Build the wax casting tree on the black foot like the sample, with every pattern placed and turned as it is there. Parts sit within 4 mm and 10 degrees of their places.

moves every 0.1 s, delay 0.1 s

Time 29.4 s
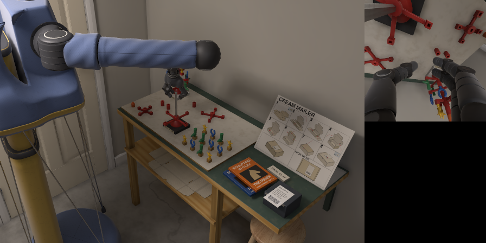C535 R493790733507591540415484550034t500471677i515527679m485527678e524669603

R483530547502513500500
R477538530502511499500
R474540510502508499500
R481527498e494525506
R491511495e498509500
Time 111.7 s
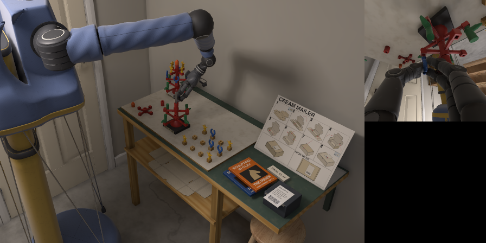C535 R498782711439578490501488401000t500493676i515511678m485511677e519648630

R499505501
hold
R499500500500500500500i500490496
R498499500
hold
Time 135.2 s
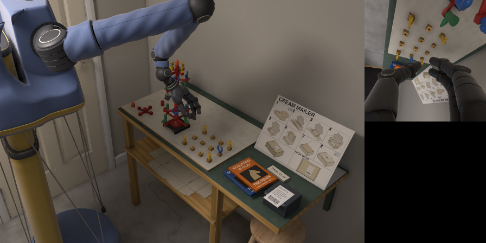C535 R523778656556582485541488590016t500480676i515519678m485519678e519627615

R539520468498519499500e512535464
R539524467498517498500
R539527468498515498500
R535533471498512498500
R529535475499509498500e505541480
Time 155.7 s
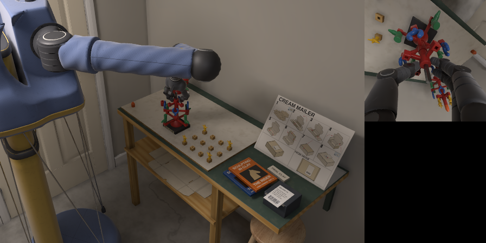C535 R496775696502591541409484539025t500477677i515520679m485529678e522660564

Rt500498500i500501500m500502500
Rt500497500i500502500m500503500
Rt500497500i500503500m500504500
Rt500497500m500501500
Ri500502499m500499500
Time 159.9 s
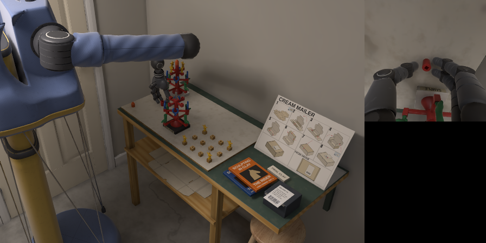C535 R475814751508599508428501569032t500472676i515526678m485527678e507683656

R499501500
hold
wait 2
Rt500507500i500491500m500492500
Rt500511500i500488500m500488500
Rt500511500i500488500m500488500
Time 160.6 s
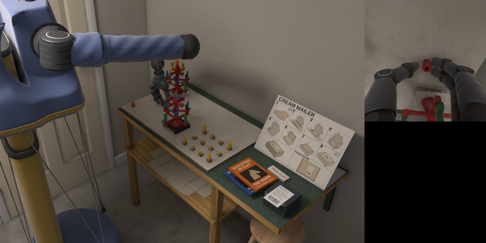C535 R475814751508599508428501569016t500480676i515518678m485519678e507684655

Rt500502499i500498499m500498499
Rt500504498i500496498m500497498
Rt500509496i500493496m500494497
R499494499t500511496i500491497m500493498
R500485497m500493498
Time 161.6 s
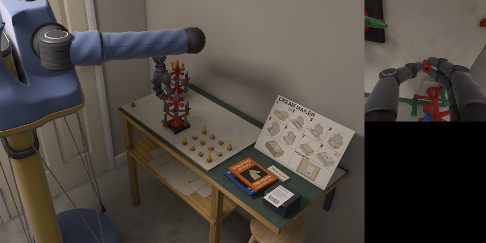C535 R480793737508599509421501561009t500483675i515515677m485516677e515669643

R514455465499488501500
R514457465499487501500
R515458463499487500500
R514458463499487500500
R514458463499487501500e508470453
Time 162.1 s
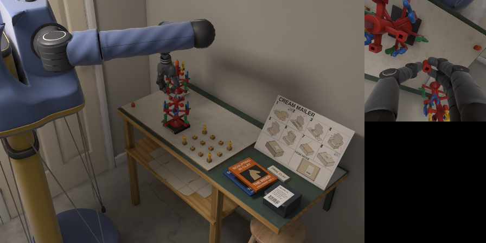C535 R487774720506599510410501543009t500484675i515515678m485516677e522653620

R514459462499488501500e506469451
R515460460499490500500e504471449
R516467459499492500500e502479449
R516475460499494500500e501486450
R512486469499496500500
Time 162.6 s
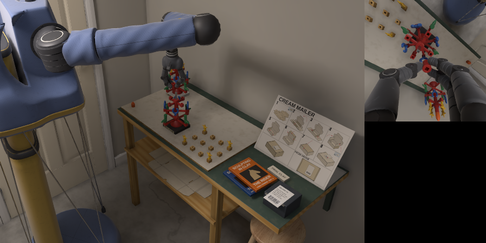C535 R495755698504599511404501527009t500484675i515515678m485516677e523640594

R505495484
R500501497
hold
R498500502
hold
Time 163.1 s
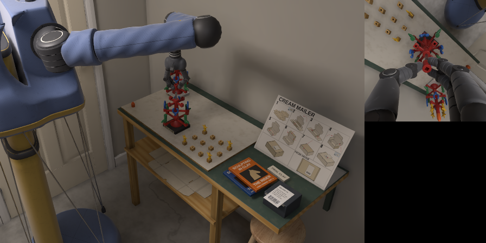C535 R496755696504599510403501526009t500484675i515515678m485516677e523639590

hold
hold
hold
R499501499500505502500
R499503497499509504500
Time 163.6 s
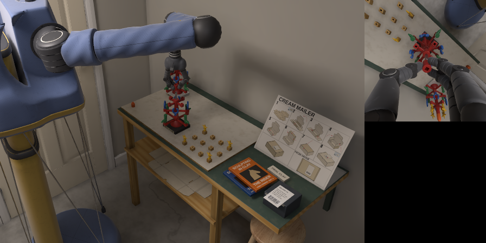C535 R496756695503599510404500528009t500484675i515515678m485516677e524640589

R499505497499509503500
R499504499500505502500
R498504500500502501500
R498504500
R498504500
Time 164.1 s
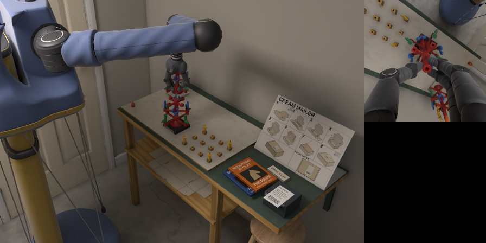C535 R496759694500600509407497536009t500484675i515515678m485516677e524643589

R498504500
hold
hold
R499501500
hold
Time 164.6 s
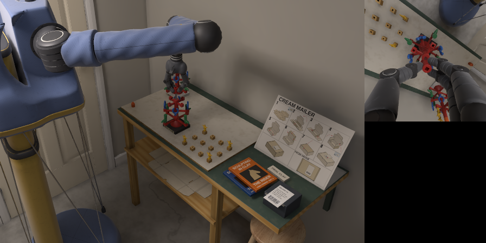C535 R496760694500600509407497536009t500484675i515515678m485516677e524643588

R498502500
R498505500
R498511500t500508497i500492497m500494498
R499517500t500507497i500493497m500495498e501510502
R499520499t500508497i500492497m500494498
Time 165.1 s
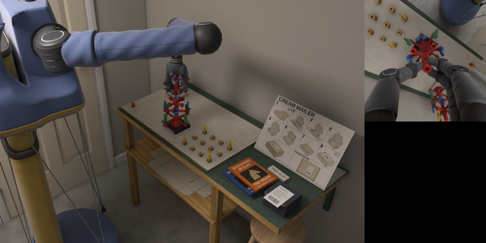C535 R496766695500600509407497536009t500484675i515515678m485516677e524646589

R498516499t500510496i500491496m500492497
R498510499m500491497
R498504499i500491497
hold
hold
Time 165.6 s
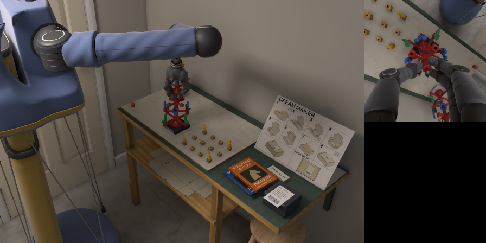C535 R496770694500600509407497536010t500484675i515515678m485516677e525649590

hold
Rt500505498i500495499m500496499
Rt500501500i500499500m500499500
Rt500498500i500501500m500501500
Rt500497500i500503500m500503500
Rt500496500i500504500m500504500
R499499500t500495500i500507500m500505500
Rm500505500
Rt500497501
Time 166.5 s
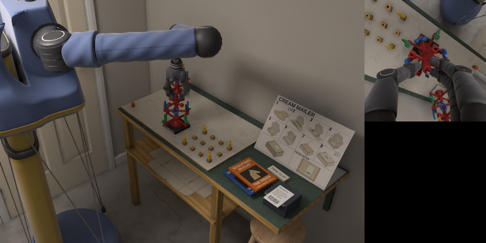C535 R496770694500600509407497536022t500477676i515522678m485522678e525649590

Rt500498501m500501500
hold
R499493500
R499484499
R500475494501499500500
R502470486501496501500
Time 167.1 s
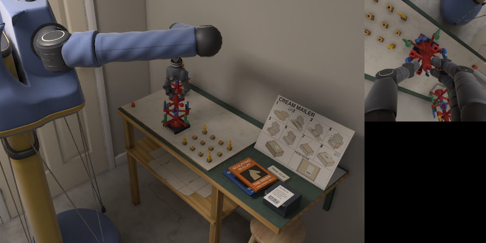C535 R497766694500600509407497536025t500476677i515523678m485524678e524646587

R506478475502490504500e497490457
R511496465504483507500e495503443
R513514459507478509500e492517436
R513523461509475509500
R512526465511473509500
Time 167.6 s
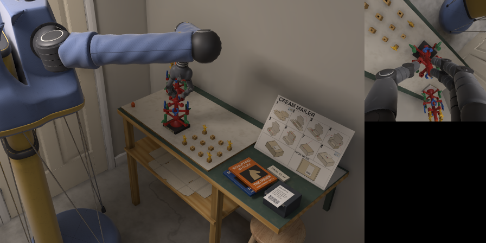C535 R502764676485597516401484505025t500476677i515523678m485524678e521649561

R510527469512472509500
R509529472514473508500
R508532474516474507500e491520469
R508536474516475507500
R508539476517477506500
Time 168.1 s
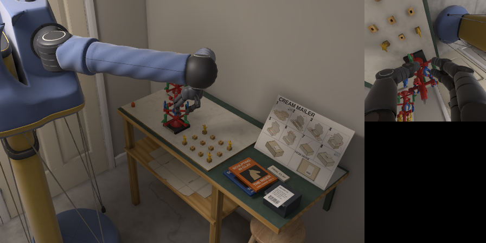C535 R506778663463589525413475458025t500476677i515523678m485524678e517659543

R505544480515481505500
R504544485512486503500
R502537491508491501500
R500521496504496500500
R499506500
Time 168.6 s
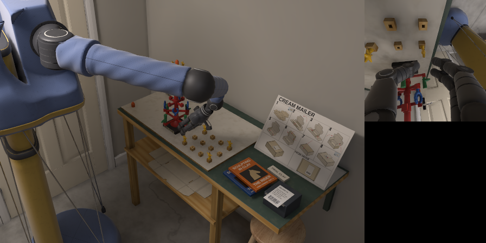C535 R509800655448580531429481432025t500475677i515523678m485524678e516670543

hold
hold
hold
hold
R498505501t500502500i500499500m500499500
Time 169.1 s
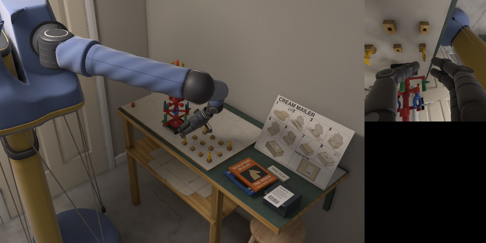C535 R509800655449580531429481432025t500475677i515523678m485524678e516670543

R497511501500500499500t500506498i500497499m500496499
R497515501t500502499i500499500m500499500
R498513501t500505498i500496499m500496499
R498510500t500498501i500500501m500500501
R498506500
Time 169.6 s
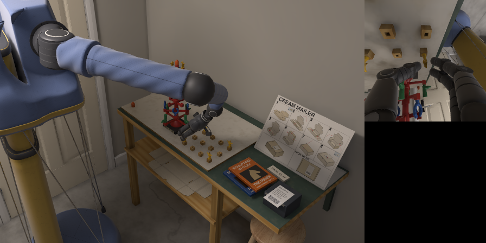C535 R508807655449580531429482432018t500480675i515520677m485520677e516674545

hold
hold
R499499500
hold
hold
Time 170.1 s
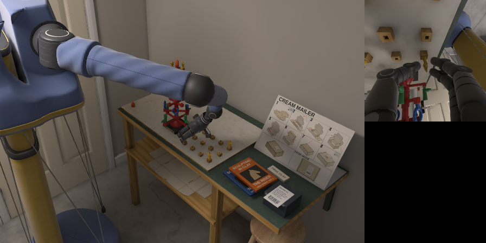C535 R508808655449580531429482432021t500478676i515522678m485522678e516675545

hold
Rt500504500i500495500m500494500
hold
Rt500505500i500494500m500494500
Rt500504501i500494500m500494500
Rt500504501i500494500m500494500
Rt500505500i500494500m500494500
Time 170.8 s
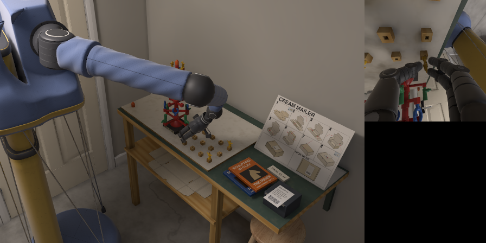C535 R508808655449580531429482432008t500483677i515514678m485514679e516675545

Rt500506500i500494500m500494500
Rt500502499i500499499m500498499
Rt500506497i500496498m500496497
Rt500510495i500493496m500492496
Rt500512494i500492496m500491496
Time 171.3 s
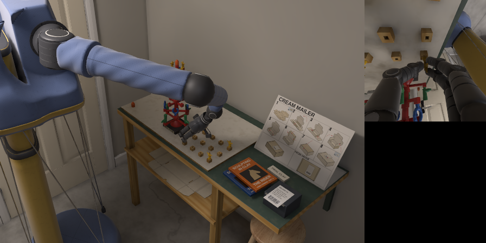C535 R508808655449580531429482432001t500486677i515511678m485510678e516675545

hold
R499494500i500492497
R499488500
R499480501
R498471503500498499500t500508497i500495498m500494498
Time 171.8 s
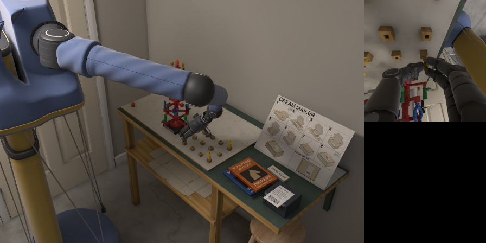C535 R508806655449580531429482432000t500487676i515510678m485510678e516673543

R497462507500493497500i500494498e504479505
R494456513499487494500t500509496i500493497m500493497e509470518
R492453520499481492500t500508497i500494498e513465531
R490454524498477492500t500509496i500493497
R489456525498474492500t500511496i500492497m500492497
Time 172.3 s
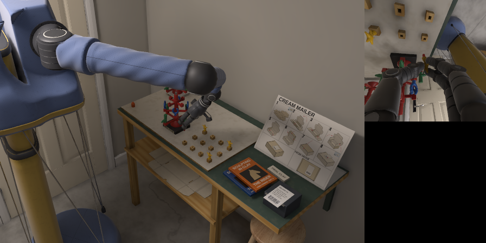C535 R506785661452585521443488419000t500487676i515510678m485510678e520658553

R489460525497473493500
R489463526497471495500
R488465528497471496500t500511495m500491496
R487467529496470497500e502461576
R487469530495470499500
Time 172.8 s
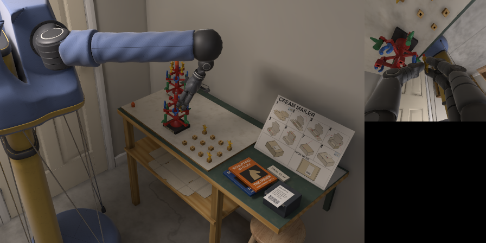C535 R501765674458591492492488401000t500488676i515510678m485510678e524639584

R486470531495470501500
R485471533495471502500
R485475534495472503500
R485479536495474505500
R484486536495476505500
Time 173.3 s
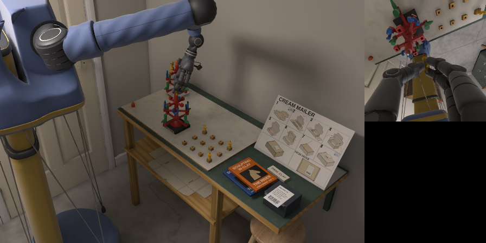C535 R496752689465588467538481409000t500488676i515510678m485510678e516623625

R483497538495479506500
R483509536495481506500e467503581
R487527528496485505500e465504574
R491538517497489503500e467504562
R496530506499494502500e480507537
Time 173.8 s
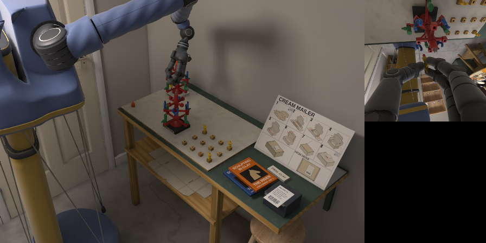C535 R489760706470580448568480430000t500488676i515510678m485510678e500623663

R498513501
R500502498501500499500
hold
R498499500
hold
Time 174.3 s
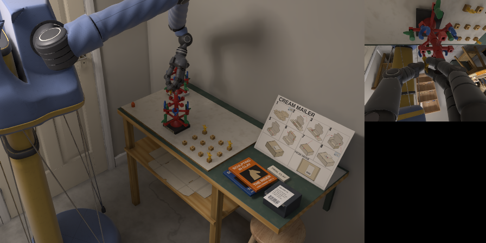C535 R489763706471580448570480431000t500488676i515510678m485510678e499624665

hold
hold
R498501500499496500500
R497503500498493499500
R496503501498494499500
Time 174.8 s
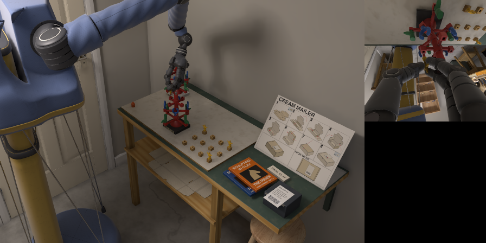C535 R489764706474580446573479435000t500488676i515510678m485510678e496624669

R497503501499496499500
R499503500
R499504500
R499505500
R498506500
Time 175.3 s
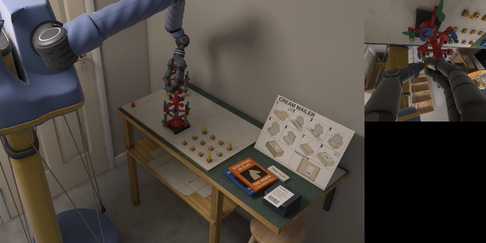C535 R489766706477579444575478438000t500488676i515510678m485510678e495625671

R498506501
R498505501
R498503500
hold
hold
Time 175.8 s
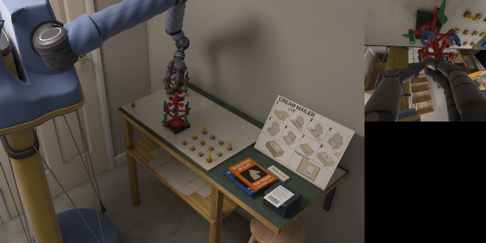C535 R488770706477579444575478438000t500488676i515510678m485510678e495627672

hold
Rt500505498i500495498m500496498
Rt500501500i500499500m500499500
Rt500499500i500502500m500502500
Rt500497500i500503500m500503500
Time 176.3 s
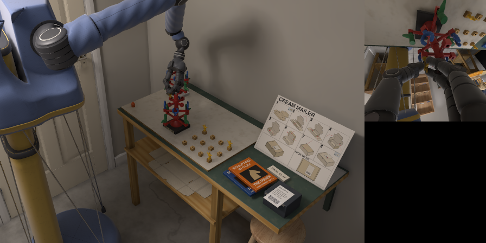C535 R489769706477579444575478438002t500486677i515511678m485511678e495627672

Rt500496500i500504500m500504500
Rt500493500i500508500m500508500
hold
hold
Ri500502500
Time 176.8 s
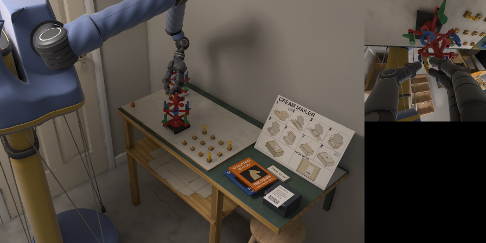C535 R489769706477579444575478438018t500479677i515520678m485519678e495627672

hold
R498494501
R498484502
R501472500501502499500
R506462497502506498500
R517468490504513496500
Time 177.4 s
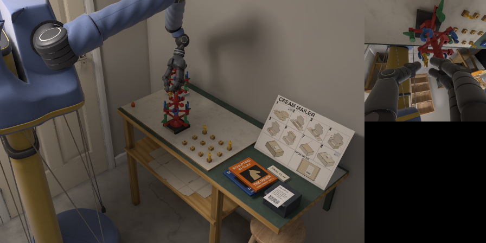C535 R490760706476581446572478435018t500479677i515520678m485519678e497620667

R529485482506520493500
R535504477506525493500
R535514478507528494500
R531518481507530494500
R527519483507531495500
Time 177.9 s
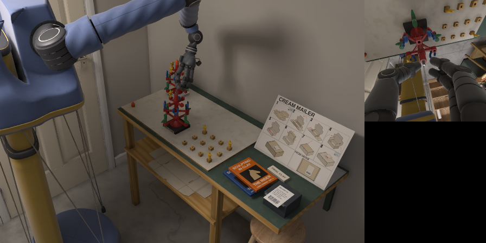C535 R505760697468588466540480411018t500479677i515520678m485520678e514623633

R524521483506532497500
R524522483506532500500e520535433
R524523483505532502500
R524524484505532503500
R523526484504532505500
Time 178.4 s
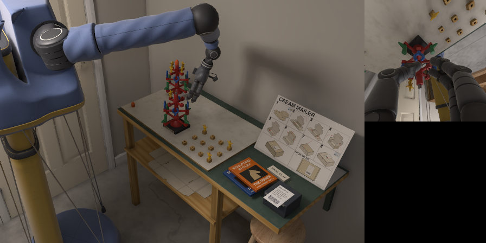C535 R518772689458591496485488402018t500479677i515520678m485520678e524641598

R523528484503531507500
R523530484503530509500
R523533485503528510500
R522537485502524510500
R520542487501518508500
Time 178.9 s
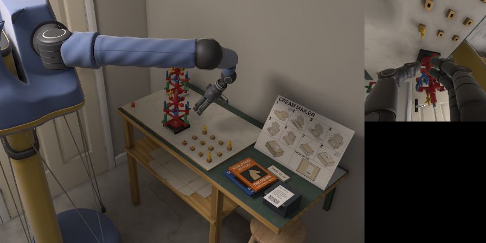C535 R531788682450583524438486422018t500479677i515520678m485520678e524664575

R514536491501512505500
R506520496
R500506500
hold
hold
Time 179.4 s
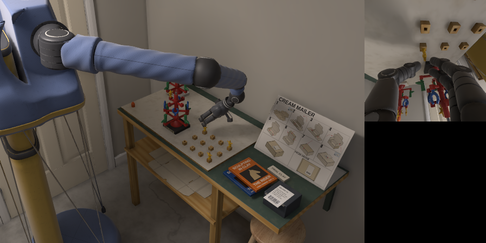C535 R536800679449579532429482432018t500479677i515520678m485520678e523672572

hold
hold
R498505500t500498500i500502500m500502500
R498511500499499499500e501503512
R498514500e501506513
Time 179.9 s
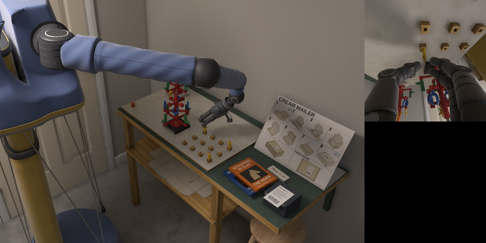C535 R536802679449580532429482432020t500478677i515521678m485520678e523673574

R499512501
R497510499
R498505500
R499502500
hold
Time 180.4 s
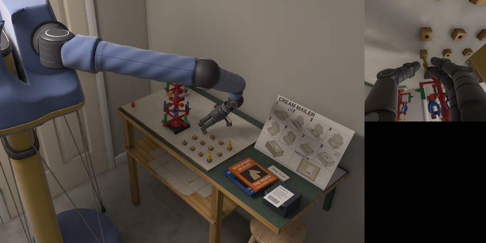C535 R536808679449580531430482431022t500477677i515522678m485521678e523675576

hold
hold
Rt500506500i500495500m500495500
hold
Rt500506500i500495500m500495500
Rt500506500i500495500m500495500
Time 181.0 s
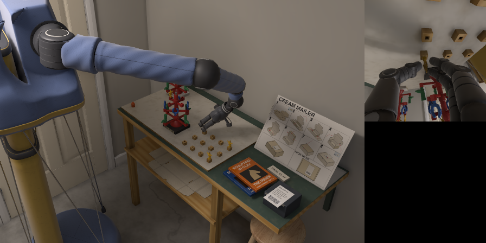C535 R536808679449580531430482431012t500483677i515517678m485517678e523675576

Rt500506500i500495500m500495500
Rt500506500i500495500m500495500
Rt500506500i500494500m500495500
Rt500500499i500494500m500499500
R498499500t500503498i500499499m500498499
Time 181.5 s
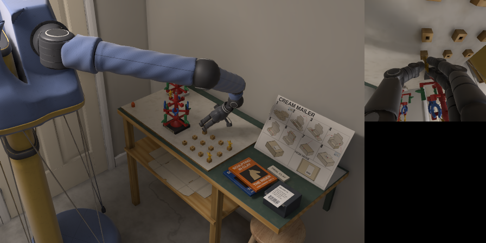C535 R536808679449580531430482431002t500488678i515511679m485513679e523675576

Rt500507497i500497498m500495498
Rt500512495i500495497m500492497
Rt500511496m500493497
R498495500
R498489500i500494497m500492497
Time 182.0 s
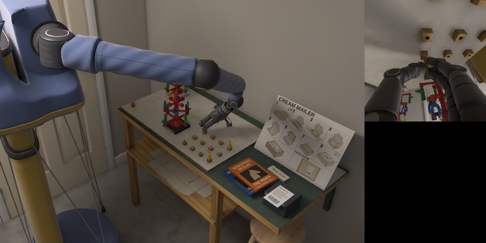C535 R536808679449580531430482431000t500489677i515511678m485512678e523675576

R498481500i500493497
R497474500t500510496i500492497
R494464504m500492497
R490453509
R484447514
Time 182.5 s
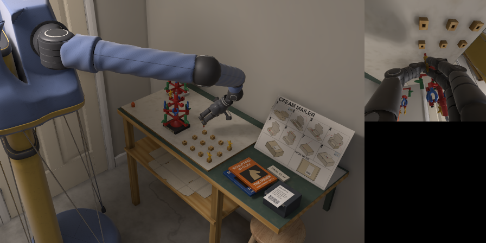C535 R534793680450580532429483431000t500491676i515511678m485511678e523668570

R478447517t500511495i500491496e502475497
R473450521500499501500e501476501
R470453524e501481503
R465459526m500491496e501489506
R463460530500499500500e500490509
